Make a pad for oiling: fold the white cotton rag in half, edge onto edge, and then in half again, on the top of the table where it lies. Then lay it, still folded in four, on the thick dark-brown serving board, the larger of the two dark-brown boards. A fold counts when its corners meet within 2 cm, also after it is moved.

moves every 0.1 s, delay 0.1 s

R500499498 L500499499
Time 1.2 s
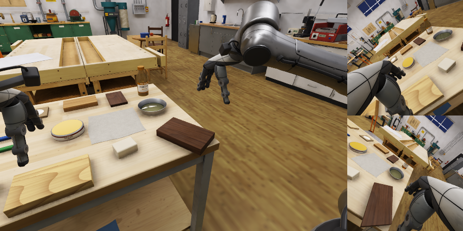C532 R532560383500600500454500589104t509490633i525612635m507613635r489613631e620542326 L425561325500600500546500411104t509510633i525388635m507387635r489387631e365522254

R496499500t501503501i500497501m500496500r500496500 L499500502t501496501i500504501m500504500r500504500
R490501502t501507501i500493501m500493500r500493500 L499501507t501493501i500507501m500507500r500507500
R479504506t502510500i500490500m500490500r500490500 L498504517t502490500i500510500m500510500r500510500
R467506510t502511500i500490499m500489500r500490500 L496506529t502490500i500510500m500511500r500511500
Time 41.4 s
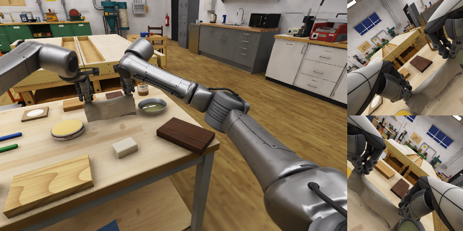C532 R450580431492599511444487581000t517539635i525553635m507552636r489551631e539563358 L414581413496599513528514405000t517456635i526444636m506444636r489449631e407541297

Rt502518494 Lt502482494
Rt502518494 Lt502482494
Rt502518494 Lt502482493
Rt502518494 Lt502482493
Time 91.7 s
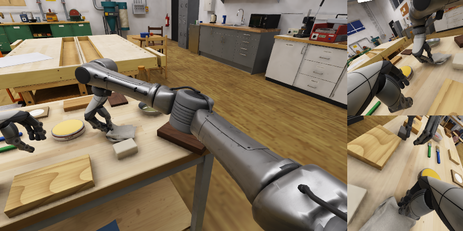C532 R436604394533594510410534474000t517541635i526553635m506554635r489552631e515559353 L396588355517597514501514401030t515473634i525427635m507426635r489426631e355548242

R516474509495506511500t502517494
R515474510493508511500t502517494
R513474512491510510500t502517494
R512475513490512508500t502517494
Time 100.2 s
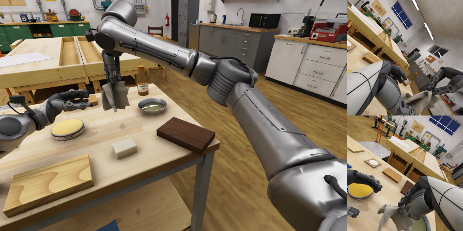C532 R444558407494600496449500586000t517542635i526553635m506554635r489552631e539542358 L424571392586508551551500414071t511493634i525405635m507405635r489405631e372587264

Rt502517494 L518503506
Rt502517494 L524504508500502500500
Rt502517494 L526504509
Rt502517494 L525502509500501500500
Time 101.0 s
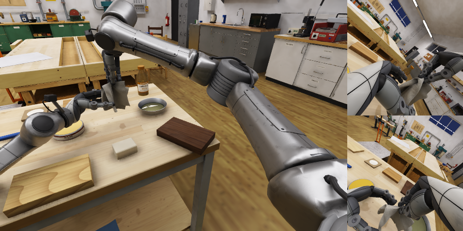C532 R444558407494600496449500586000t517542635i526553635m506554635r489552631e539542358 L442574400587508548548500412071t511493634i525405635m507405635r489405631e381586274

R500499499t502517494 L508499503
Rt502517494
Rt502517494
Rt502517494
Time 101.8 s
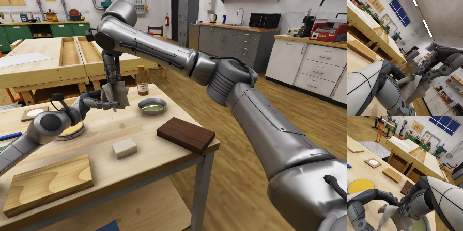C532 R444558407494600496449500586000t517542635i526553635m506554635r489552631e539542358 L444574401587508548548500412071t511493634i525405635m507405635r489405631e382585275

Rt502517494
Rt502517494
Rt502517494 Lt500499500i500502500m500502500r500502500
Rt502517494 Lt501496500i500505500m500506500r500505500
Rt502517494 Lt501493500i500509500m500509500r500509500
Rt502517494 Lt502490500i500510500m500510500r500510500
Rt502517494 Lt502490500i500511500m500511500r500511500
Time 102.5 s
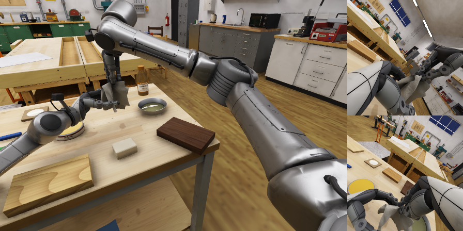C532 R444558407494600496449500586000t517542635i526553635m506554635r489552631e539542358 L444574401587508548548500412063t512490634i525410635m507410636r489410631e382585275

Rt502517494 Lt502490500i500511500m500511500r500511500
Rt502517494 Lt502490500i500511500m500511500r500511500
Rt502517494 Lt502490500i500511500r500511500
Rt502517494 Lt502490500i500505500m500506500r500505500
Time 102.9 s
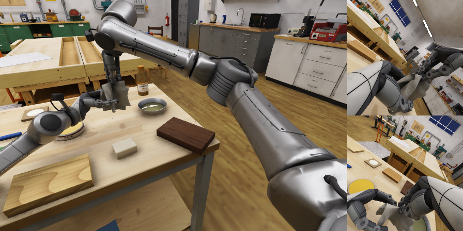C532 R444558407494600496449500586000t517542635i526553635m506554635r489552631e539542358 L444574401587508548548500412034t514476634i525426636m507426636r489425632e382585275

Rt502517494 Lt501496500i500504500m500505500r500504500
Rt502517494 Lt501496500
Rt502517494 Lt500496499i500505499m500502499r500505500
Rt502517494 Lt501490497i499508498m500503498r500507500
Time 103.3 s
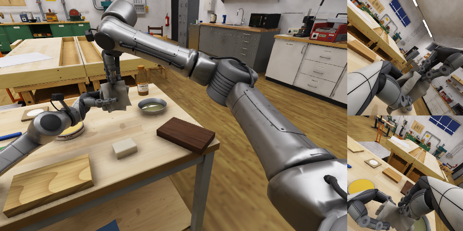C532 R444558407494600496449500586000t517542635i526553635m506554635r489552631e539542358 L444574401587508548548500412021t515469634i525431636m507431636r489431632e382585275

Rt502517494 Lt501489497i499509498m500504499
Rt502517494 Lt500494498i500504499m500502499
Rt502517494 L500498499t499499500m500501500r500502500
Rt502517494 Lt499503501r500502500
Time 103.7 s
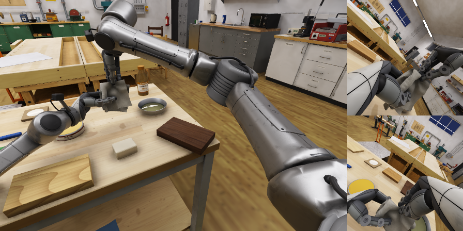C532 R444558407494600496449500586000t517542635i526553635m506554635r489552631e539542358 L444574401587508548548500412006t517459632i524439634m507435634r489437632e382585275

Rt502517494 L501499499t499504502i500499501m500500501
Rt502517494 Lt499504501i500498501
Rt502517494 Lt499503501i500499501r500501500
Rt502517494 L500498499r500502500
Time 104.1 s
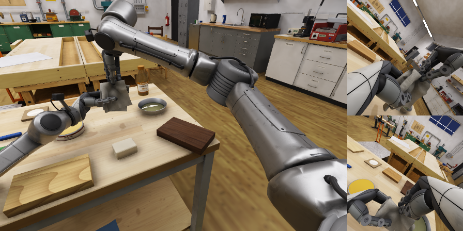C532 R444558407494600496449500586000t517542635i526553635m506554635r489552631e539542358 L444574402587508548548500412011t516463633i524437635m507435635r489439632e382585276

Rt502517494 L498498498
Rt502517494 L497499497
Rt502517494 L497499497
Rt502517494 L498498497
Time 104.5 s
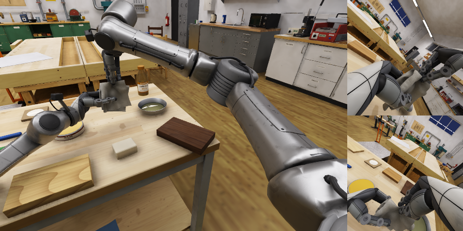C532 R444558407494600496449500586000t517542635i526553635m506554635r489552631e539542358 L443574402587508548548500412012t516465634i524437635m507435635r489441632e382586275

Rt502517494 L498498497t500501500
Rt502517494 L497498496
Rt502517494 L497498496
Rt502517494 L497498497
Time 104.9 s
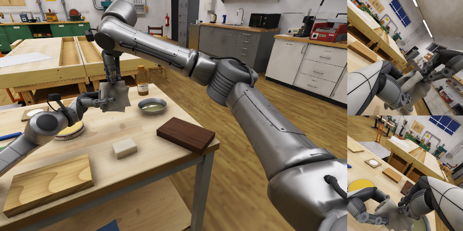C532 R444558407494600496449500586000t517542635i526553635m506554635r489552631e539542358 L441574401587508548548500413013t516465634i524437635m507435635r489441632e382586274

Rt502517494 L498499497
Rt502517494 L498499497
Rt502517494
Rt502517494
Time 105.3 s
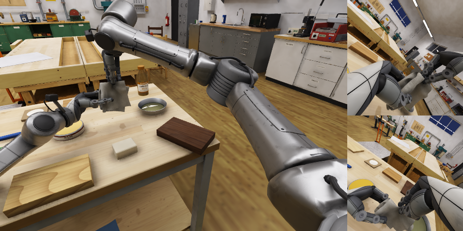C532 R444558407494600496449500586000t517542635i526553635m506554635r489552631e539542358 L439574400587508548548500412013t516465634i524437635m507435635r489441632e381587273

Rt502517494
Rt502517494
Rt502517494
Rt502517494
Rt502517494
Rt502517494 L498498498
Rt502517494 L495498498
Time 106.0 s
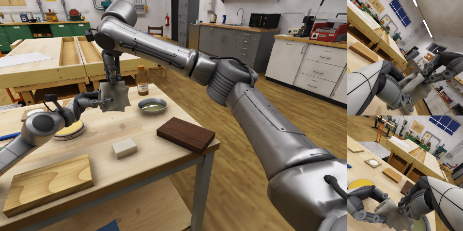C532 R444558407494600496449500586000t517542635i526553635m506554635r489552631e539542358 L439574400587508548548500412013t516465634i524437635m507435635r489441632e381587273

Rt502517494 L494498498
Rt502517494 L495498498
Rt502517494 L497498498
Rt502517494
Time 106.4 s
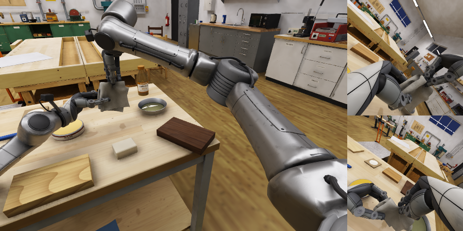C532 R444558407494600496449500586000t517542635i526553635m506554635r489552631e539542358 L437573400587508548548500412013t516465634i524437635m507435635r489441632e381588273

Rt502517494
Rt502517494
Rt502517494
Rt502517494 Lt500497500i500501500m500501500
Rt502517494 Lt501492498i500504499m500502499
Rt502517494 Lt501488497i499506498m500504499
Rt502517494 Lt501488497i499507498m500504499
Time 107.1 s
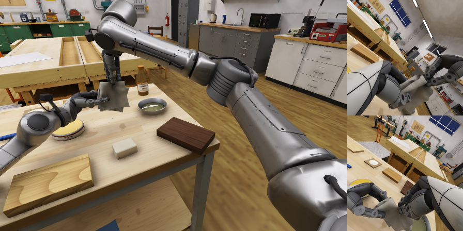C532 R444558407494600496449500586000t517542635i526553635m506554635r489552631e539542358 L437573400587508548548500412007t517461633i524439635m507436634r489441632e381588273

Rt502517494 Lt500492498
Rt502517494 Lt500493498m500502500r500501500
Rt502517494 Lt500493497i499506498m500503499r500502500
Rt502517494 Lt500492497
Rt502517494 Lt500492497r500502500
Rt502517494 Lt500492497
Rt502517494 Lt500492497
Rt502517494 Lt500492497
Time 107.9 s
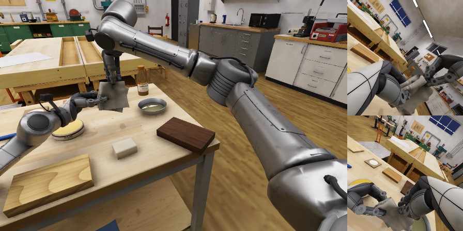C532 R444558407494600496449500586000t517542635i526553635m506554635r489552631e539542358 L437573400587508548548500412001t517457632i524441634m507440634r489444632e381588273

R501500499499500502500t502517494 L501498498499500502500t500492497e500495502
R503501501498500504500t502517494 L500497499498500505500t500492497e495483503
R505503502496500508500t502517494 L500496499496501509500t500492497
R506505504493500512500t502517494 L500496500493500512500t500492497
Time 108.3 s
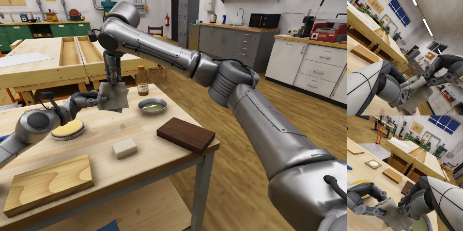C532 R445559408490599494449500586000t517542635i526553635m506554635r489552631e540543358 L437573400587514548548500412001t517457632i524441634m507440634r489444632e380584273

R507507505492500515500t502517494 L500496500491500515500t500492497
R508508505491500517500t502517494 L499495500491500517500t500492497
R507509505491500517500t502517494 L498495501491500518500t500492497
R506510505491500517500t502517494 L498495501490500518500t500492497
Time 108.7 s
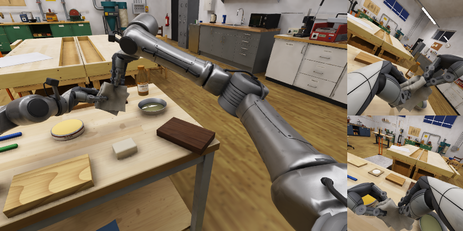C532 R446563410465592480449499586000t517542635i526553635m506554635r489552631e550554359 L436573401580541544548500412000t517457632i524441634m507440634r489444632e376558276

R505510505490500517500t502517494 L499496500490500518500t500492497
R504511504490500518500t502517494 L499496500490500518500t500492497
R504511503491500518500t502517494 L499495501490500518500t500492497
R503512503491500517500t502517494 L500495501490500517500t500492497
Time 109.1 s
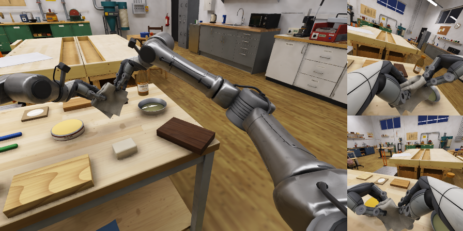C532 R447567411445578470449498586000t517542635i526553635m506554635r489552631e555562359 L434573401568563537548500412000t517457632i524441634m507440634r489444632e379546279

R502512503491500517500t502517494 L501496501491500517500t500492497
R501512502491500516500t502517494 L500498502491500517500t500492497
R500510501492500514500t502517494 L500497501492500515500t500492497
R500507500494500511500t502517494e500517496 L500497500494500511500t500492497
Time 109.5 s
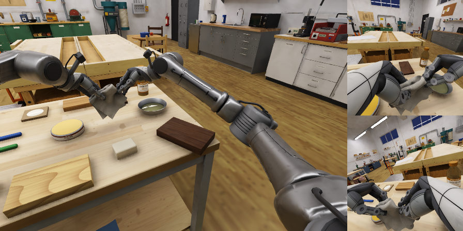C532 R447571413429558460450497586000t517542635i526552635m506554635r489552631e559575356 L434573402550582527548499412000t517457632i524441634m507440634r489444632e387535284

R499504499497500507500t502517494e500508498 L500498499497500507500t500492497
Rt502517494e498503499 Lt500492497
Rt502517494 Lt500492497
Rt502517494 Lt500492497
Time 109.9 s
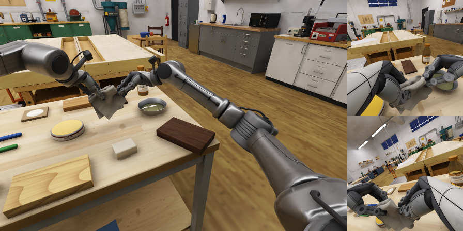C532 R447573413424550458450496587000t517542635i526552635m506554635r489552631e561579355 L433573402543587523548500412000t517457632i524441634m507440634r489444632e391531286

Rt502517494 Lt500492497
Rt502517494 Lt500492497
Rt502517494 Lt500492497
Rt502517494 Lt500492497
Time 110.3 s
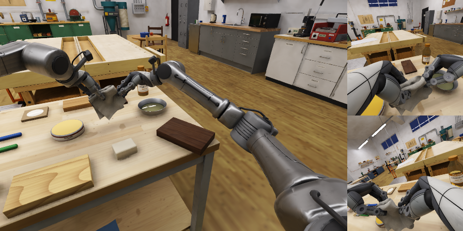C532 R447573413424550458450497587000t517542635i526552635m506554635r489552631e561580355 L433573402543587523548500412000t517457632i524441634m507440634r489444632e392531286

Rt502517494 Lt500492497
Rt502517494 Lt500492497
Rt502517494 Lt500492497
Rt502517494 Lt500492497
Rt502516494i497492496 Lt500492497
Rt500507497i499500500m501504500r499508501 Lt500492497
R500498499t498492499i500515502m501515501r500516501 Lt500492497
R501498499t497483499i500524501m500520501r500525500 Lt500492497
R501498499t497480500i499524500m500515500 Lt500492497
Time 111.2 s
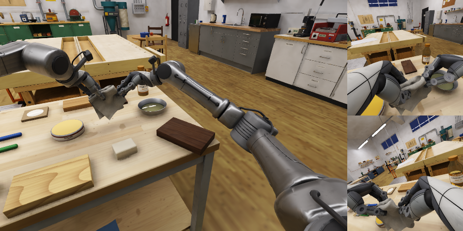C532 R447573413424550458450497587006t517539634i526559637m507563635r489563632e561579355 L433573402543587523548500412000t517457632i524441634m507440634r489444632e392531286

R501498499t498487500i499515499m500512500r500512499 Lt500492497
R502497499r500505500 Lt500492497
R505494501 Lt500492497
R510492504 L500499498500500501500t500492497
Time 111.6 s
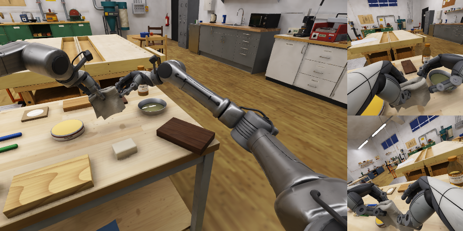C532 R448572413424550458450497586040t514523634i525579636m507578635r489579631e561579355 L433573402543587523548500412000t517457632i524441634m507440634r489444632e392531286

R516490507500500499500 L500498500498500504500t500492497
R521490508501499496500 L501498502496500509500t500492497
R525495507505498492500 L502498503495501513500t500492497
R525502504507496488500 L502497504494501515500t500492497
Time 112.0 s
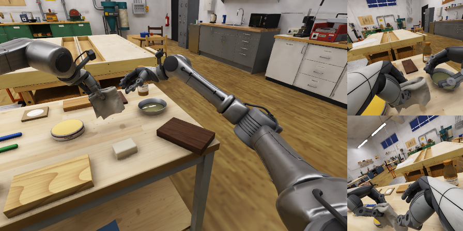C532 R456569417427553458449497586040t514522634i525579636m507579635r489579631e565574356 L433573403535592520548501412000t517457632i524441634m507440634r489444632e397528289

R524506502508495485500 L502497505494501517500t500492497
R521507501508495484500 L502498504494501517500t500492498
R517507501507496487500 L501499504494501517500t500492498
R511505500505497491500 L501498504494501516500t500492497
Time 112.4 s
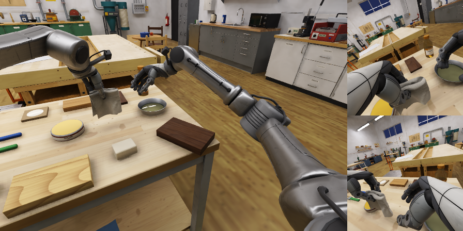C532 R466573419442572461443499582040t514522634i525579636m507579635r489579631e567568356 L433573405512599510545503411000t517457633i524441635m507440634r489444632e411525295

R506502499503499495500 L502498503495501514500t500492497i500507498m500502500
L502498501496500511500t500492497r500501500
L500499499498500506500t500492497i499507498
Lt500491497m500502499
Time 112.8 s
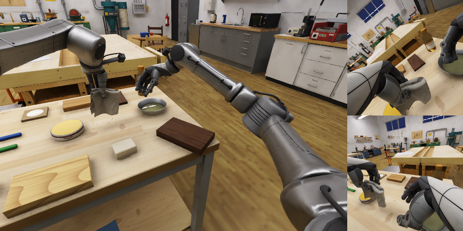C532 R469574419448577463442500581040t514522634i525579636m507579635r489579631e567567356 L433573407494600502544505410000t518457633i525441635m507440634r489444632e421525298

Lt500491497
Lt500491497i499507497
Lt500491497m499502500
Lt500491497
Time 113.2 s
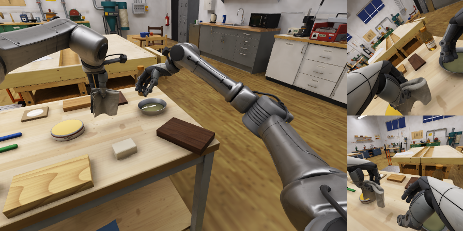C532 R469574419448577463442500581040t514522634i525579636m507579635r489579631e568567356 L433573407493600502543505410000t517457633i524441635m507441634r489445632e421525298

Lt500491497
Lt500491497m500502499r500501500
R500499498 Lt500491497
Lt500491497
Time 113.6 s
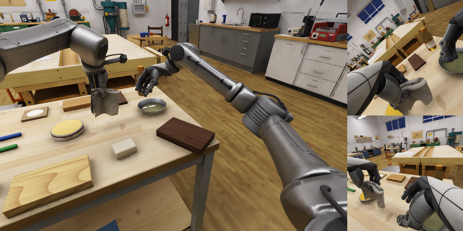C532 R469574419448577463442500581040t514522634i525579636m507579635r489579631e568567356 L433573407493600503543505410000t518457633i525441635m506441634r489445632e421524298

L500499498t500491497
Lt500491497
Lt500491497
Lt500491497
Lt500491497
L500499497t500491497
L500500492500501500500t500491497
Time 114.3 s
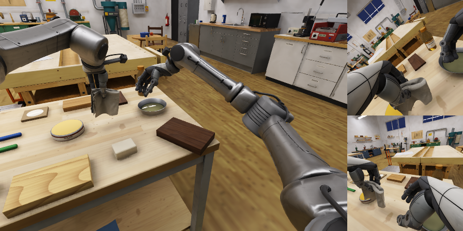C532 R469574419448577463442500581040t514522634i525579636m507579635r489579631e568567356 L433573407493600503543505410000t518456633i525441635m506441634r489446632e421525298

L500502486500502500500t500491497
R499498498 L501504477499504499500t500491497
L502506469499506499500t500491496m500502499
L502508463499507499500t500491496e468488482
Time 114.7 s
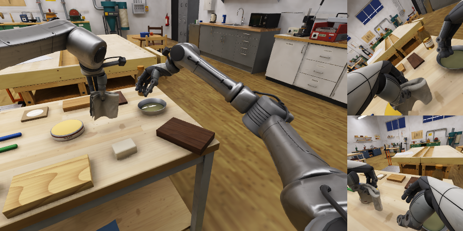C532 R469574419448577463442500581040t514522634i525579636m507579635r489579631e567567356 L433575400494600502539505408000t518456633i525441635m506441634r489446632e410520293

L503508461498508498500t500491497i498508498e470489482
L504508461497508498500t500491497
L503508462497507499500t500490497
L502512467498506498500t501490496i499508497
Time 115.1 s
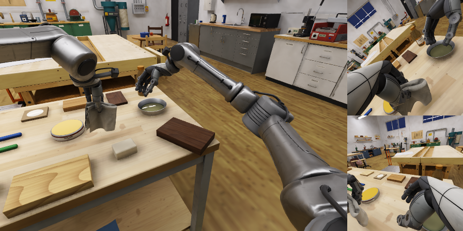C532 R469574419448577463442500581040t514522634i525579636m507579635r489579631e568567356 L435578387495600502530503405000t517457633i524442635m506442634r489446632e401515286

L501515474498506497500t501489497m500502500r500501500
L500519486497504497500t501489497
L498521500497502497500t501489496
L497519512496500497500t501489496i499509497m500503499r500501500
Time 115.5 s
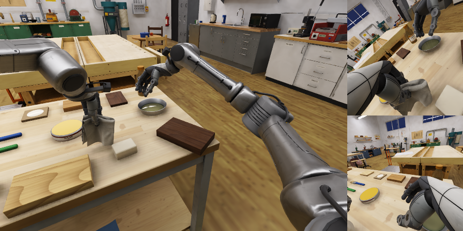C532 R469574419448577463442500581040t514522634i525579636m507579635r489579631e568568357 L436586376499600499522499403000t517457633i525442635m506442635r489446632e392518282

L495515518495500497500t501489496
L494512521495500498500t501489496
L494512521495500499500t501488496
L495514519495500499500t501488496
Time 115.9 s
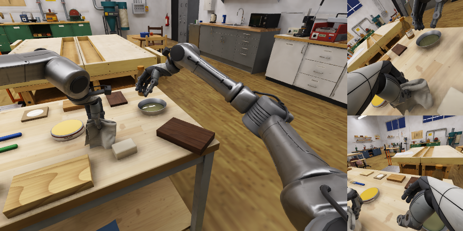C532 R469574419448577463442500581040t514522634i525579636m507579635r489579631e568567356 L434593384502600491522490403000t517457633i526442636m506442635r489447632e397527289

L496514518496500499500t501488496
L495515517496500499500t501488496m500503499r500501500
L495515517496500499500t501488496
L496514516496500499500t501488496
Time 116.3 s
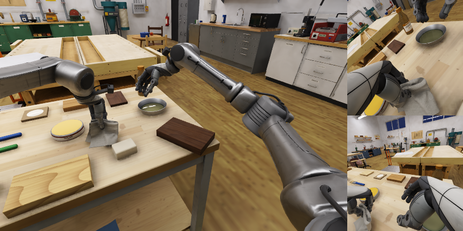C532 R469574419448577463442500581040t514522634i525579636m507579635r489579631e568567356 L432599392504599484522483404000t517457634i526442636m506442635r489447632e403535294

L496512515497500499500t501488496i497509497
L497509512t501488496
L498506508500500500500t501488495m500504498
L498503505t501487495i498510496
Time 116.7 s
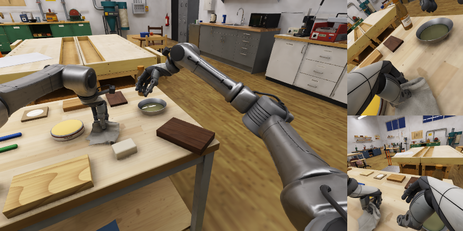C532 R469574419448577463442500581040t514522634i525579636m507579635r489579631e568567356 L430605399505597478521477405000t517457634i525442636m507443635r489448632e416545301

L498502504t501487495
L499501501t501487495
Lt501487496
Lt501487496
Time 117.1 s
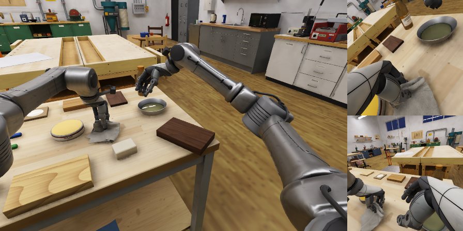C532 R469574419448577463442500581040t514522634i525579636m507579635r489579631e568567356 L430606401505597478521477405000t517457634i524442636m507443635r489448632e420547302

Lt501487495
Lt501487495
Lt501487495
Lt501487495
L499499496t501487495
Lt501487495
